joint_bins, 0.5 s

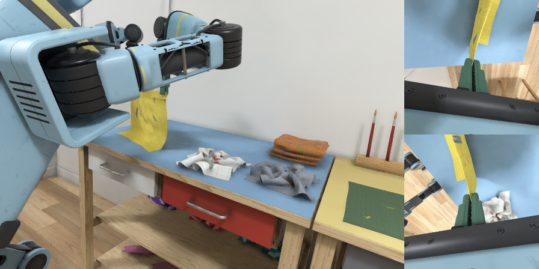R joints 144 28 -86 97 110 -101 0, 493 -108 993, 0 -1 -100, 95 -33 0, 3. L joints 142 24 -87 76 104 -104 -56, 582 138 996, 0 0 -100, -94 33 0, 2. Torso joints 293. Base. Camera -199 -667 1058, 85 47 -23, 50 -86 9

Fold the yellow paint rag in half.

117 128 123 116 115 132 113 14 119 114 125 103 118 135 114 0 128 128 128 128
